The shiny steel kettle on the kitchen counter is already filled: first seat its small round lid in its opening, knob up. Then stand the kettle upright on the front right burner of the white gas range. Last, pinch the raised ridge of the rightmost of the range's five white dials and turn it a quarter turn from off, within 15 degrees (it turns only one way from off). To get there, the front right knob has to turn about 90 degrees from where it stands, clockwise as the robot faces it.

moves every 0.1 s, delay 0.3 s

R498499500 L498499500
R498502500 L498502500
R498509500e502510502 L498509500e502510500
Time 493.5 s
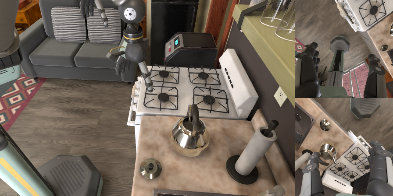C543 R489607387500600500432500573126t500425645i523574647m500574647r477574647e447510329 L442584467501600500569500427126t500576645i523426647m500426647r477426647e363500477

R498517500e501518502 L498517500e502519499
R499520500e501521501 L498520500e502523499
R499517500e500520501 L498518500e501521498
R498510500e500514501 L498511500e501515498
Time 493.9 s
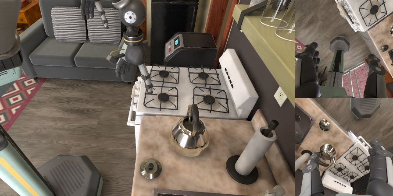C543 R489611387500600500432500573126t500425645i523574647m500574647r477574647e448512329 L442587467500600500569500427126t500576645i523426647m500426647r477426647e363502477

Le501507498
hold
hold
hold
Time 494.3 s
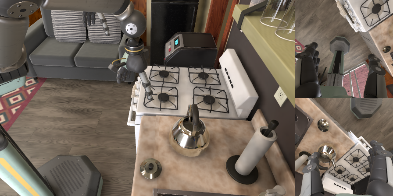C543 R489617387500600500432500573126t500425645i523574647m500574647r477574647e447520329 L443594467500600500569500427126t500576645i523426647m500426647r477426647e363510477

R499500500
R499500500i500501499r500501499
Ri500508497r500508497 L498500500
Ri500517492r500517492
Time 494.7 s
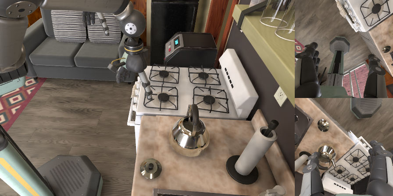C543 R489617387500600500432500573126t500425645i523574647m500574647r477574647e447520329 L442594467500600500569500427126t500576645i523426647m500426647r477426647e363510477

Ri500524486r500524486
Ri500519487r500519487
Ri500514489r500514489
hold
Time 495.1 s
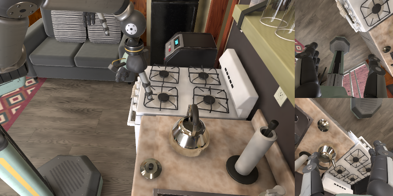C543 R489617387500600500432500573126t500425645i523585642m500574647r477585642e447520329 L442594467500600500569500427126t500576645i523426647m500426647r477426647e363510477

hold
hold
R502506495501502499500t500503500m500498500
R506515488501504498500t500506500m500494500
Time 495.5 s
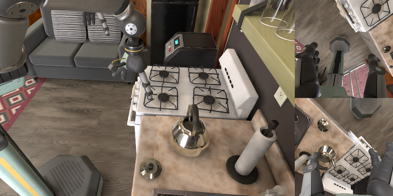C543 R489617387500600500432500573126t500424645i523601630m500574647r477601630e447520329 L442594467500600500569500427126t500576645i523426647m500426647r477426647e363510477

R512525481502506497500t500509500m500491500
R516531476502508496500t500511500m500490500
R518535474503509495500t500510500m500489500
R518536473503509495500t500508500m500489500
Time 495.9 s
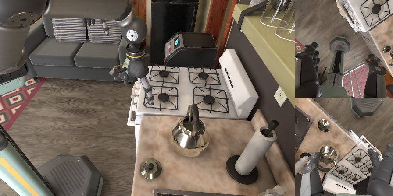C543 R491622384501600501435500576124t500428645i523602629m500569647r477602629e448522326 L442594467500600500569500427126t500576645i523426647m500426647r477426647e363510477

R517537472503508494500t500506499m500489499e504524482
R515537473504508493500t500506499m500489499e500521483
R512538473505507491500t500506500m500489500
R508540472506506489500t500507500m500489500
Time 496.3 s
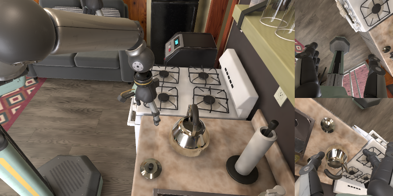C543 R500638372508600505446500584100t500439646i523602629m500556647r477602629e451534317 L443594467500600500569500427126t500576645i523426647m500426647r477426647e363510477

R503537474508504487500t500508500m500489500
R498535476509502485500t500509500m500488500
R493530480509500483500t500509500m500488500
R490527482509499483500t500509500m500488500
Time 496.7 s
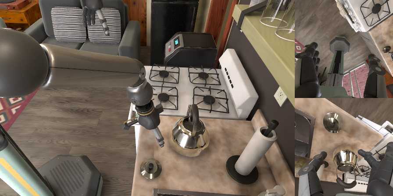C543 R506656361522597512454500589080t500446645i523602629m500543646r477602629e449542308 L442594467500600500569500427126t500576645i523426647m500426647r477426647e363510477

R488523486508498484500t500509500m500495500
R487522487508497484500t500509500m500495500
R486521487509497483500t500509500
R487521486508498483500t500510500m500498500
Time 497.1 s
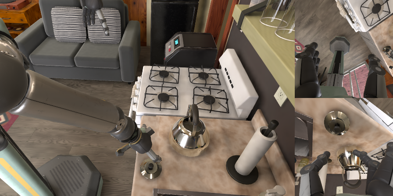C543 R505670352544587525454498589058t500455645i523602629m500530647r477602629e443545302 L442594467500600500569500427126t500576645i523426647m500426647r477426647e363510477

R488519487507498485500t500504500m500499500
R488518489507497486500t500507498i500498502m500488497r500498502
R490513492506498488500t500502499i500501500m500499500r500501500
R494507495504499492500t500505500m500502501
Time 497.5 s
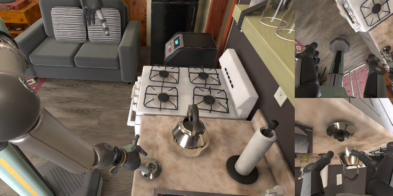C543 R500680347561570536450499586045t500465645i523602629m500527646r477602629e445555299 L442594467500600500569500427126t500576645i523426647m500426647r477426647e363510477

R496503498502499496500t500507499i500499501m500496499r500499501
Rt500503501i500499500m500503501r500499500
Ri500501499r500501499
Ri500503497m500505501r500503497
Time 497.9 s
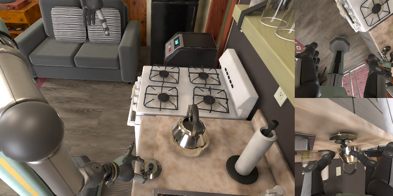C543 R497685344569558543447500585039t500469645i523602629m500525646r477602629e450569300 L442594467500600500569500427126t500576645i523426647m500426647r477426647e363510477

Ri500503498r500503498
Ri500504497r500504497
R499498501i500502498r500502498
hold
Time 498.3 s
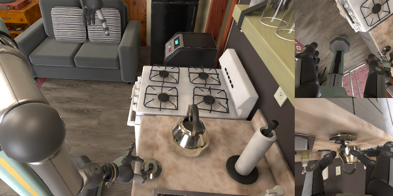C543 R497685344569558544447500584038t500471645i523600631m500526647r477600631e450571300 L442594467500600500569500427126t500576645i523426647m500426647r477426647e363510477

R498498500
Ri500502498r500502498
hold
hold
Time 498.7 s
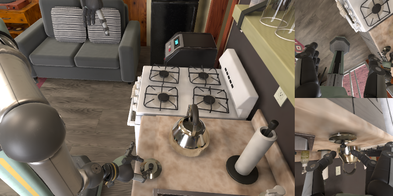C543 R497685344569558544447500585038t500471645i523601631m500527647r477601631e450570300 L442594467500600500569500427126t500576645i523426647m500426647r477426647e363510477

R503503502t500504500i500502498m500496500r500502498
R507507505t500508498i500501499m500490497r500501499
R509510507t500502500i500502498m500499500r500502498
R510510506t500504499m500496499
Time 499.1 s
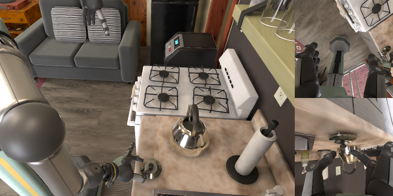C543 R497685344569558544447500585038t500471645i523600631m500527647r477600631e450570300 L442594467500600500569500427126t500576645i523426647m500426647r477426647e363510477

R509509506t500500501i500504496m500502501r500504496
R507508505
R503504503t500499500
hold
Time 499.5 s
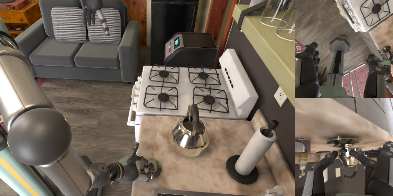C543 R501690347569558544447500585029t500476645i523600632m500522646r477600632e452574301 L442594467500600500569500427126t500576645i523426647m500426647r477426647e363510477

hold
hold
hold
hold
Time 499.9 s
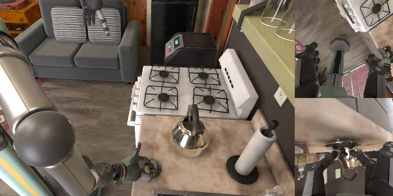C543 R503691348569558544447500585030t500475645i523600632m500522646r477600632e453577301 L442594467500600500569500427126t500576645i523426647m500426647r477426647e363510477

Rt500503500i500503497m500497500r500503497
Rt500505500m500496500
hold
Rt500505500i500503497m500496500r500503497
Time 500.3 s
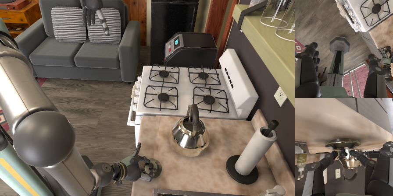C543 R503691348569558544447500585030t500475645i523600632m500522646r477600632e453577301 L442594467500600500569500427126t500576645i523426647m500426647r477426647e363510477

Rt500505500m500496500
Rm500496500
Rt500501500m500499500
Rt500504498i500503498m500492497r500503498
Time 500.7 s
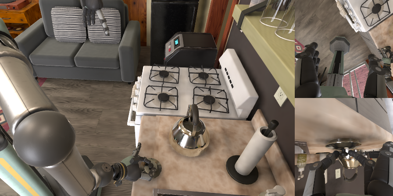C543 R503691348569558544447500585021t500480645i523599632m500518646r477599632e453577301 L442594467500600500569500427126t500576645i523426647m500426647r477426647e363510477

Rt500508496i500499501m500486494r500499501
Rt500511496i500496503m500482493r500496503
R499493500500501499500i500493506m500484494r500493506
R499483501500504499500i500493505m500484494r500493505
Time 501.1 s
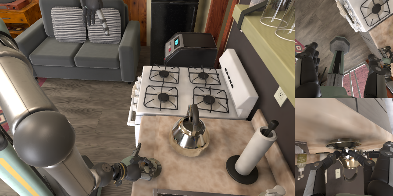C543 R503691348569558544447500585018t500481645i523600632m500517646r477600632e453577301 L442594467500600500569500427126t500576645i523426647m500426647r477426647e363510477

R505473504500507500500i500493505r500493505
R515464508500509500500i500493504r500493504
R524459512500511500500i500493504r500493504
R530460516501512500500
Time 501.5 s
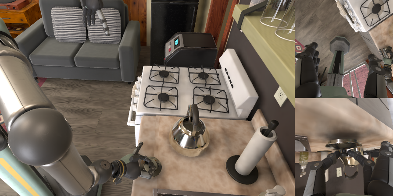C543 R504687348571557541450500587016t500482644i523593637m500516646r477593637e452574301 L442594467500600500569500427126t500576645i523426647m500426647r477426647e363510477

R530464522501512500500i500494503r500494503
R527466531500513500500i500494503r500494503
R520473539500514501500
R512481547500514501500i500495502r500495502
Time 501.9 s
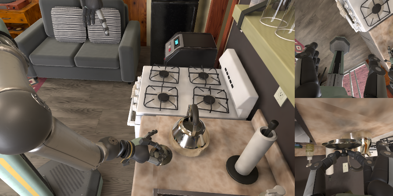C543 R515670354577557528466500594016t500482644i523586641m500516646r477586641e447563299 L442594467500600500569500427126t500576645i523426647m500426647r477426647e363510477

R505488547500512500500
R501493540499509500500
R500496536499508500500 L498499500
R499497529500506500500
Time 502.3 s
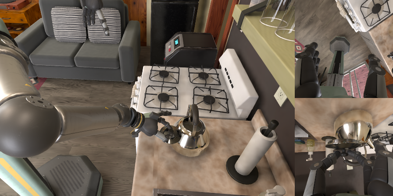C543 R523660372581558512485499599016t500482644i523579644m500516646r477579644e450566300 L442594467500600500569500427126t500576645i523426647m500426647r477426647e363510477

R498498524500505500500
R498498515
R499498506499502500500
R498499500
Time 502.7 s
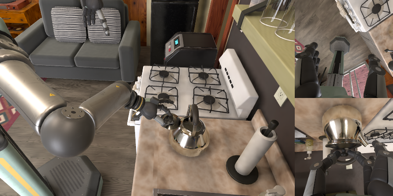C543 R524658386582557503496499600016t500482644i523578645m500516646r477578645e460581308 L443594467500600500569500427126t500576645i523426647m500426647r477426647e363510477

hold
hold
hold
hold
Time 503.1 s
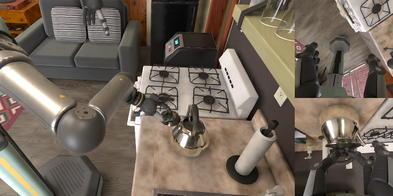C543 R524658389582557501499500600016t500482644i523578645m500516646r477578645e464587314 L442594467500600500569500427126t500576645i523426647m500426647r477426647e363510477

hold
R498499500
hold
hold
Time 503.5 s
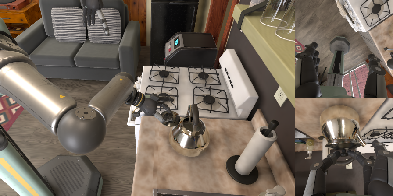C543 R524658388582557501499500600016t500482644i523578645m500516646r477578645e464587314 L442594467500600500569500427126t500576645i523426647m500426647r477426647e363510477

R499499500
R507500499
R516500498
R523500497
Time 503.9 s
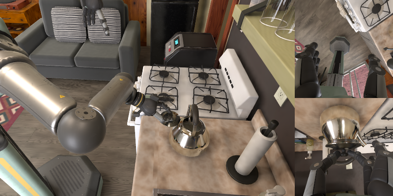C543 R524658388582557501499500600016t500482644i523578645m500516646r477578645e464587314 L442594467500600500569500427126t500576645i523426647m500426647r477426647e363510477

R526501496499499500500
R524500496
R522500497500499501500
R520500498
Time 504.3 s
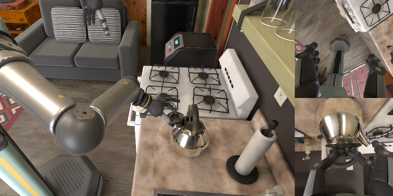C543 R533659387582558500499501600016t500482644i523578645m500516646r477578645e463587313 L442594467500600500569500427126t500576645i523426647m500426647r477426647e363510477

R518499498
R515499498499500500500
R513499498
R507499499500499500500
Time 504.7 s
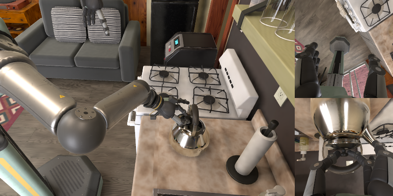C543 R543660386581559501498501600016t500482644i523578645m500516646r477578645e464587313 L442594467500600500569500427126t500576645i523426647m500426647r477426647e363510477

hold
hold
hold
hold
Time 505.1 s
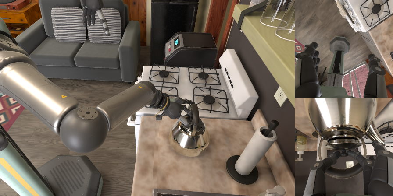C543 R548660386581559501497502600016t500482644i523578645m500516646r477578645e464588315 L443594467500600500569500427126t500576645i523426647m500426647r477426647e363510477

R499499500500501494500
R499499500500501489500
R497501499500500490500
R497502499500500493500
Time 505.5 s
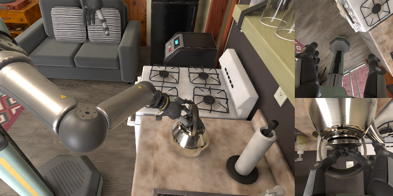C543 R548660386582558501497502600016t500482644i523578645m500516646r477578645e464588314 L442594467500600500569500427126t500576645i523426647m500426647r477426647e363510477

R496502499
R496500500
R495499500t500509497m500487495
R496499501500500501500t500505499m500492498
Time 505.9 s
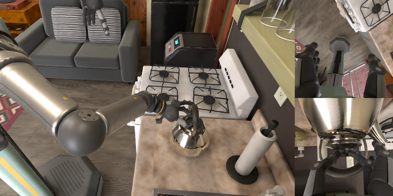C543 R548661385588547501498502600016t500482644i523578645m500516646r477578645e463589314 L442594467500600500569500427126t500576645i523426647m500426647r477426647e363510477

R498500501500500503500t500504499i500501500m500494499r500501500
R500501501500500505500i500502499m500494498r500502499
R501503500500500507500i500503499r500503499
R501504500500500507500i500503499r500503499
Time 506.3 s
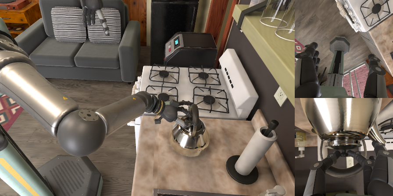C543 R547662386588548501498502600017t500482645i523578645m500516646r477578645e463589313 L442594467500600500569500427126t500576645i523426647m500426647r477426647e363510477

R500507500
R499511500499500502500t500507498m500492498
R498514500t500508497i500498501m500490497r500498501
R497518500t500509497m500488496
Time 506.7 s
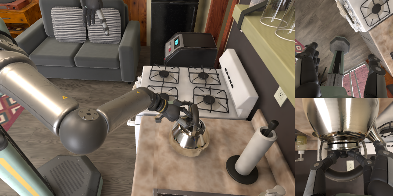C543 R548663385583556501498502600016t500482645i523581644m500516646r477581644e464589314 L442594467500600500569500427126t500576645i523426647m500426647r477426647e363510477

R497521499m500486495
R497523499t500511496i500498501m500485495r500498501
Rt500511496i500498501m500484494r500498501
R496522499
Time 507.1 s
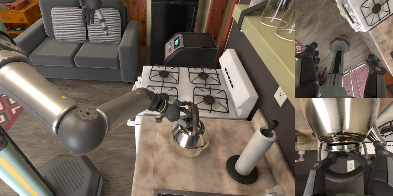C543 R548663386584554500499501600015t500482644i523580644m500515645r477580644e464590315 L441594467501600500569500427126t500576645i523426647m500426647r477426647e363510477

R496516499
R496511499
R496507499
R496504499
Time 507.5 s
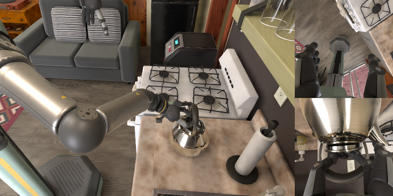C543 R548663386584554500500501600014t500483644i523579645m500515645r477579645e465590315 L441594467501600500569500427126t500576645i523426647m500426647r477426647e364510477

hold
R497504499i500499500r500499500
hold
hold
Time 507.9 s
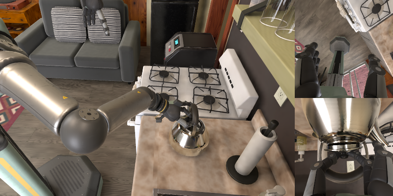C543 R548663386583556500499501600014t500484644i523579645m500515645r477579645e464590315 L443594467500600500569500427126t500576645i523426647m500426647r477426647e364510477

hold
hold
hold
hold
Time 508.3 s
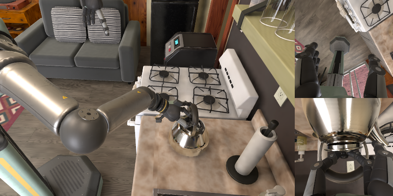C543 R548663385583556500499502600014t500484644i523577645m500515645r477577645e464589315 L442594467500600500569500427126t500576645i523426647m500426647r477426647e363510477

hold
hold
hold
hold
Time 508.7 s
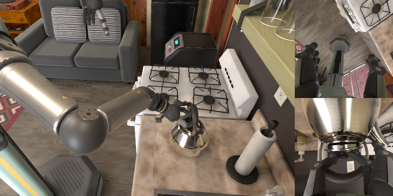C543 R548663385583556500499502600013t500484644i523577645m500515645r477577645e464589315 L442594467500600500569500427126t500576645i523426647m500426647r477426647e363510477

hold
R499501500
R499498501
R500497501
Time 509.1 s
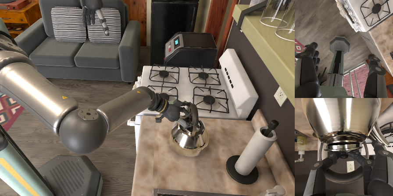C543 R548663385583556500499502600013t500484644i523577645m500514645r477577645e464589315 L442594467500600500569500427126t500576645i523426647m500426647r477426647e363510477

R501496501
R502496500
R503496500
R503497501
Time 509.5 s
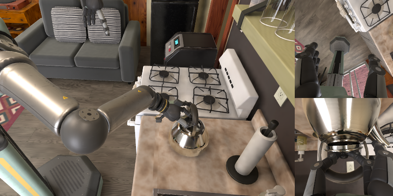C543 R548663385582557500498502600013t500483644i523577645m500514645r477577645e464589315 L443594467500600500569500427126t500576645i523426647m500426647r477426647e363510477

R503498501
hold
hold
hold
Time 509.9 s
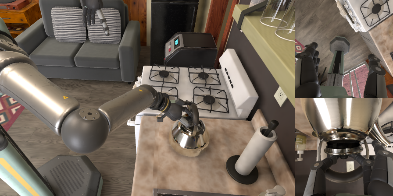C543 R550662386582557500498503600013t500483644i523577645m500513645r477577645e465589315 L442594467500600500569500427126t500576645i523426647m500426647r477426647e363510477

R497498500500499500500
R496497500500498500500
R497496500500498498500
R498495500500497495500
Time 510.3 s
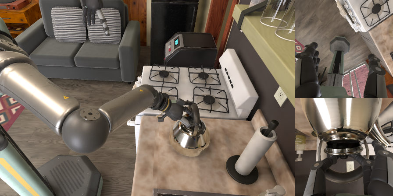C543 R550662386582557500498502600013t500483644i523577645m500513645r477577645e465590315 L442594467500600500569500427126t500576645i523426647m500426647r477426647e363510477

R497496499500496494500t500509497m500489496
R498498499500496494500
R500499499500496495500
R500499499500497496500m500488496
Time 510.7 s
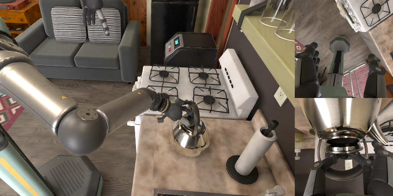C543 R550661386585553504494503600013t500484644i523578645m500514645r477577645e464588314 L442594467500600500569500427126t500576645i523426647m500426647r477426647e363510477

R500499499500499497500
Rm500487495
Rt500510496m500486494
Rm500485494
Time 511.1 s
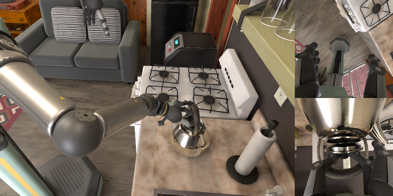C543 R550661386588548508489503599013t500484644i523578645m500514645r477577645e462587312 L442594467500600500569500427126t500576645i523426647m500426647r477426647e363510477

hold
R498500500
R499502501
R500502501
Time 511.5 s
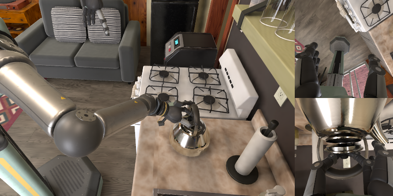C543 R550661386588547508489503599013t500484644i523578645m500514645r477577645e462588312 L442594467500600500569500427126t500576645i523426647m500426647r477426647e363510477

R501501501
R501500501
R501500501
R500500500
